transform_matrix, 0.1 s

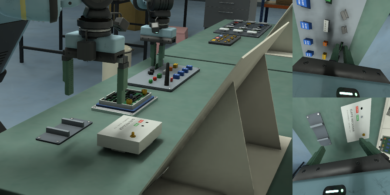R 610 -268 114, 1 0 -100, 100 5 1, 109. L 466 381 30, 1 0 -100, -100 -5 -1, 15. Base. Camera 1104 -1095 412, -39 87 -30, 90 43 5
right matrix: -0.050 0.999 0.010 0.610 0.999 0.050 0.001 -0.268 0.000 0.010 -1.000 0.114; gripper: 0.109
left matrix: 0.049 -0.999 0.005 0.466 -0.999 -0.049 0.000 0.381 0.000 -0.005 -1.000 0.030; gripper: 0.015
base: 0.000 0.000 0.000

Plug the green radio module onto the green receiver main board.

left matrix: 0.047 -0.999 0.007 0.466 -0.999 -0.047 0.002 0.381 -0.001 -0.007 -1.000 0.028
